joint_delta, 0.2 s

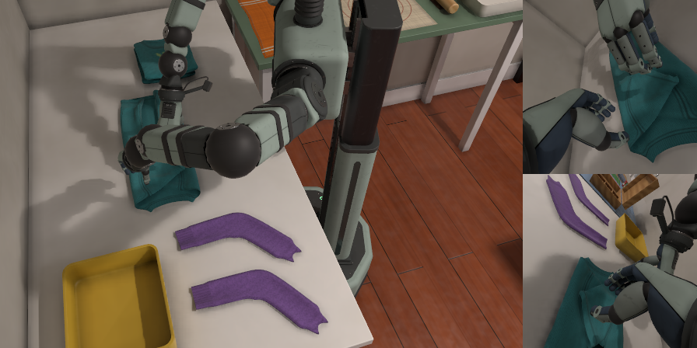R joints 136 -13 39 107 -9 -6 -47, 376 141 95, 0 -1 -100, 12 99 -1, 39, tips 13 13 105, 17 65 105, 3 65 105, -10 66 102. L joints 143 58 21 119 23 -11 -84, 452 243 88, 0 0 -100, -64 77 0, 39, tips 13 -14 104, 17 -65 105, 3 -66 106, -11 -66 102. Torso joints 671. Base. Camera 128 1001 1001, 2 -64 -76, -100 -3 0

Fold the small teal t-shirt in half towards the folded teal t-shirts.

R442483557436540455435501t500499500i500500500m500500500r500500500 L484505490461480440425501t500500500i500500500m500500500r500500500 B500500500
